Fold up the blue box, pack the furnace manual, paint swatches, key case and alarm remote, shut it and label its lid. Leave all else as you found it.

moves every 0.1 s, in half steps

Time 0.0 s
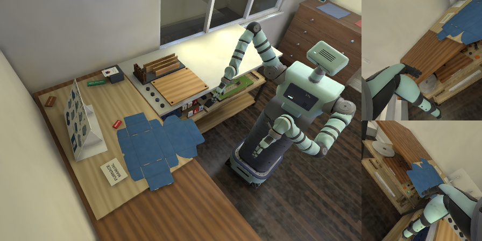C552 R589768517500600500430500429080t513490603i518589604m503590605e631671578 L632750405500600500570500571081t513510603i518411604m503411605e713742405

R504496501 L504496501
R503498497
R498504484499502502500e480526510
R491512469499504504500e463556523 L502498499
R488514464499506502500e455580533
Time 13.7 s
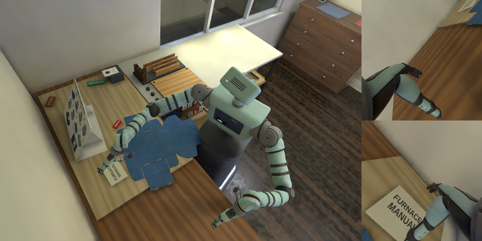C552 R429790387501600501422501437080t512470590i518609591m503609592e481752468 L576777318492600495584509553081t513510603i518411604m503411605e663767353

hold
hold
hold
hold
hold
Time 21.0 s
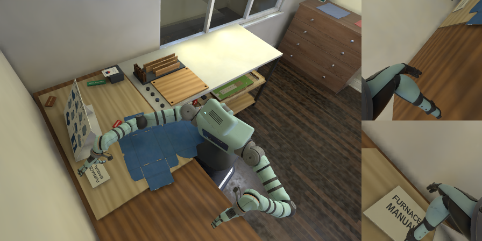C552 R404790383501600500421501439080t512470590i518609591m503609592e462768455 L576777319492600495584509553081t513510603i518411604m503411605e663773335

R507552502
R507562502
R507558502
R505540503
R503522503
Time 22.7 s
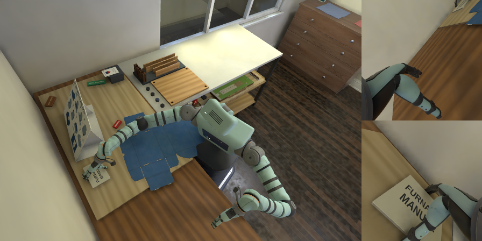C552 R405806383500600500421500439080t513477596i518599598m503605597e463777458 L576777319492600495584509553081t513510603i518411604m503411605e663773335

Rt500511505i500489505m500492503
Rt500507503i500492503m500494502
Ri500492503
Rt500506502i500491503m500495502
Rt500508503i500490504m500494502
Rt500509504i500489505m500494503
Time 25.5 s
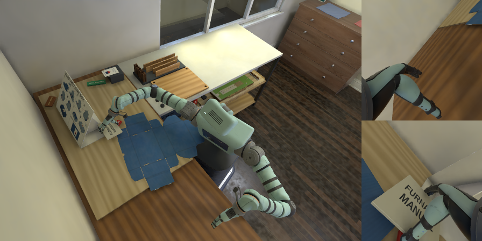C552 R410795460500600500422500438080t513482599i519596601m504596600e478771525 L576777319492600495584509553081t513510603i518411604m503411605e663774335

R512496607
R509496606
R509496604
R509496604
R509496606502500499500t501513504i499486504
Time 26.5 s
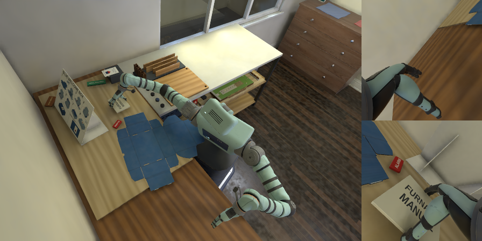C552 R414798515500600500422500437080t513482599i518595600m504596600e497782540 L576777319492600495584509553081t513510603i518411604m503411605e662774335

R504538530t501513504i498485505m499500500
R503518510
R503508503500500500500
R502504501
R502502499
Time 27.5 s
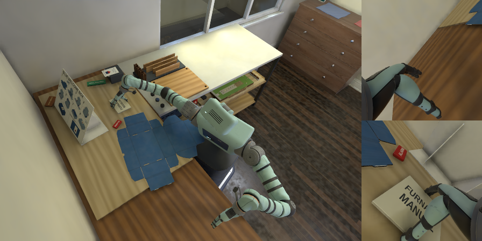C552 R414805519500600500422500437080t514482599i517596601m503597600e498787539 L576777319492600495584509553081t513510603i518411604m503411605e662774335

hold
R504498501t498512504i500487504
Rt499504502i500495502
Rt501500500i499500500
Rt500499499i500501499m500501499
Rt499499499i500501499m500502499
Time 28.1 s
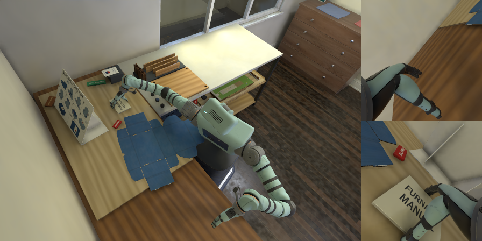C552 R414805519500600500422500438080t513481599i518598600m503598599e498787539 L576777319492600495584509553081t513510603i518411604m503411605e662774335

Rt501498498i500502499m500503498
Rt502495497i500505497m500505496
Rt500494496i500506495m500505497
Rt499496498m500503499
Ri500502498
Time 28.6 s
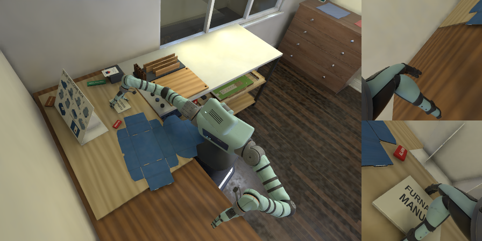C552 R414805519500600500422500437080t513475595i518603595m503604596e498787539 L576777319492600495584509553081t513510603i518411604m503411605e662774335

R501494502
R502476499m501500500
R502452499502500499500
R502438501
R502438501
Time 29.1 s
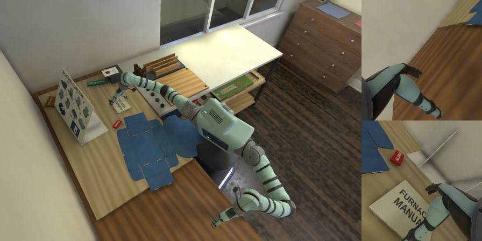C552 R414797519500600501422501437080t513475595i518604595m504604596e497782540 L576777319492600495584509553081t513510603i518411604m503411605e662774335

R502456499
hold
hold
hold
hold
L502500501
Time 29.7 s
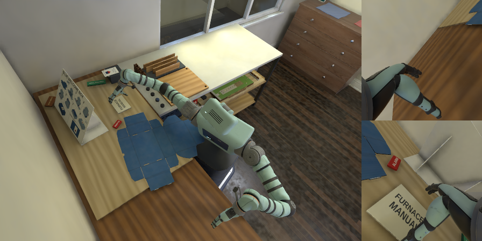C552 R414792519500600501422501437080t513475595i518604595m504604596e496778541 L576777319492600495584509553081t513510603i518411604m503411605e662774335

R502498501e499500498 Le499502502
Re499498498 Le498500507
Re502494499 Le498500509
Re502490499 Le499500511
Re504488499 L502502499e498500515
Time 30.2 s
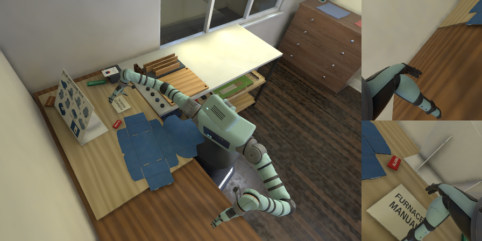C552 R414792519500600501422501437080t513475595i518604595m504604596e497777541 L576777319492600495584509553081t513510603i518411604m503411605e663773337

R502498499e504486499 Le499498517
Re506484498 Le500496521
Re506484498 Le498496523
Re505482496 Le499494525
Re505482496 Le499492525
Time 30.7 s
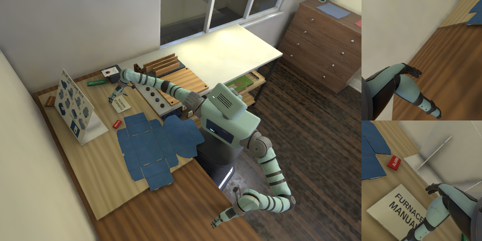C552 R414792519501600501422501437080t513475595i518604595m504604596e498772541 L576777319492600495584509553081t513510603i518411604m503411605e663771343

R502498501e507482494 Le499490525
Re507482494 Le497490526
Re507480494 Le497488526
Re506480492 L504498501e499488525
Re504480493 Le499486525
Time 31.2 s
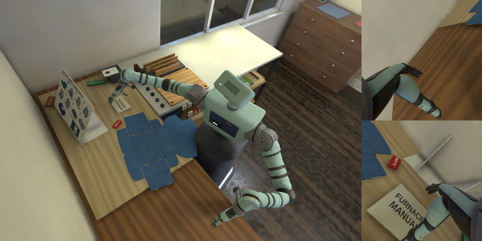C552 R414792519501600501422501437080t513475595i518604595m504604596e500767539 L576777319492600496584509553081t513510603i518411604m503411605e663768351

Re504480493 Le498484523
R502494499e504480491 Le498484523
Re504482491 L502496501e497486520
Re502486493 Le498488515
Re503488495 Le497490511
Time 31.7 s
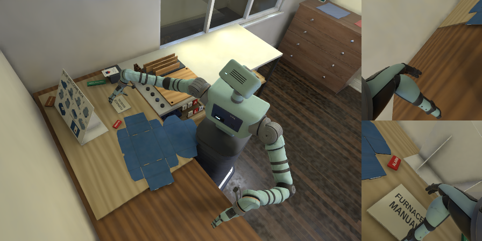C552 R414792519501600501422501437080t513475595i518604595m504604596e501762537 L576777319492600495584509553081t513510603i518411604m503411605e663764356

L502496499
R502494501e501494498 L502494499e497494505
hold
hold
hold
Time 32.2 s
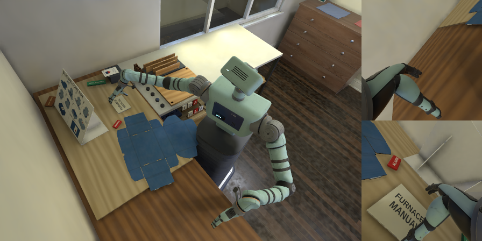C552 R414792519501600501422501437080t513475595i518604595m504604596e502760537 L576777319493600495584509553081t513510603i518411604m503411605e663763358

hold
hold
R494490487490512501500t500503501i500498502m500498502
R486488473484526501500t500507504i500492505m500493505
R484488467482532503500t500512507i500487508m500488508
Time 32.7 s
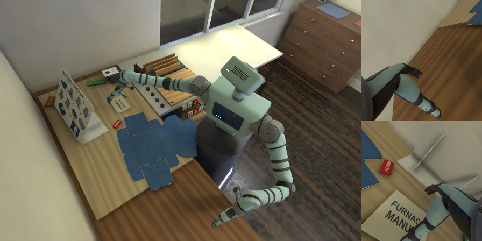C552 R412791515500600493415496448080t513479597i518600598m504600599e502761536 L576777319492600495584509553081t513510603i518411604m503411605e663763358

R484488467480532504500i500487508m500488507
R485488469480530502500i500489506m500487505
R485486469482530503500t500503502i500487504m500487502
R485488469482530503500t500507503i500488502m500489501
R485488469482530503500t500512502i500490500m500489500
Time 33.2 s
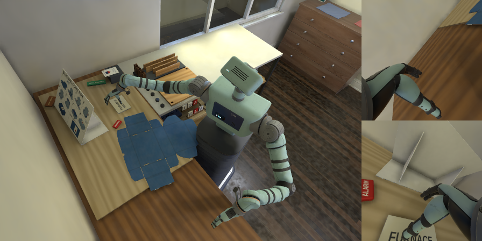C552 R407789505493597476403488477077t512490603i518579606m504581606e502766532 L576777319492600495584509553081t513510603i518411604m503411605e663762358

R484488467480530504500t500512502i500491500m500489500
R484490467480530502500t500510501i500490500m500489500
R484488467482530501500t500511500i500490500m500493500
R485488469482532503500t500511500i500497500m500495500e497524461
R485488469482532503500t500510500i500497500m500496500
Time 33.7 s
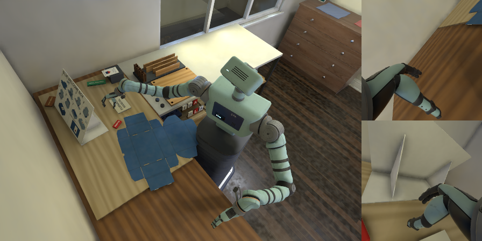C552 R401786496483591462402485509047t513508605i518568606m504568606e501771524 L576777319492600495584509553081t513510603i518411604m503411605e663762358

R484490467482530503500t501500500i500497500
R486490466482530503500t500504500i500492499m500496499
R486488466482530503500i500499500m500499500
R484488467482530503500t500505499i500498499m500498499
R484490467482532501500t500502500i500503500m500501500
